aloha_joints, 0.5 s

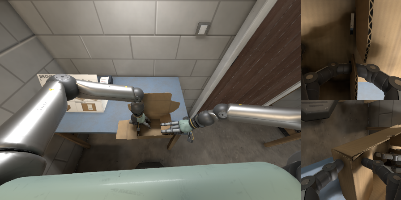R joints 76 69 -115 124 -32 2 47, 355 -161 63, 1 61 -79, 7 79 61, 29, tips 0 -22 144, 23 99 133, 0 26 146, -23 95 136. L joints 82 16 -112 97 -71 -11 80, 440 65 19, -1 6 -100, 4 100 6, 0, tips 0 11 129, 23 -81 144, 0 -5 130, -23 -82 143. Torso joints 787. Base. Head -3 52. Camera 126 -4 707, 62 -3 -79, -5 -100 0
[1.428, 0.273, -1.953, 1.701, -1.234, -0.192, 1.393, 0.00, 0.000, 0.011, 0.129, 0.023, -0.081, 0.144, 0.000, -0.005, 0.130, -0.023, -0.082, 0.143, 1.332, 1.208, -2.010, 2.157, -0.550, 0.034, 0.825, 0.23, 0.000, -0.022, 0.144, 0.023, 0.099, 0.133, 0.000, 0.026, 0.146, -0.023, 0.095, 0.136, 0.787, 0.000, 0.000, 0.000, -0.054, 0.906]

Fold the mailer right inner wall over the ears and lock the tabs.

[1.413, 0.196, -1.981, 1.636, -1.280, -0.194, 1.431, 0.00, 0.000, -0.008, 0.115, 0.023, -0.078, 0.145, 0.000, 0.023, 0.105, -0.023, -0.079, 0.144, 1.360, 1.156, -2.004, 2.116, -0.603, 0.064, 0.650, 0.11, 0.000, -0.018, 0.143, 0.023, 0.093, 0.137, 0.000, 0.020, 0.144, -0.023, 0.094, 0.136, 0.786, 0.000, 0.000, 0.000, -0.057, 0.904]
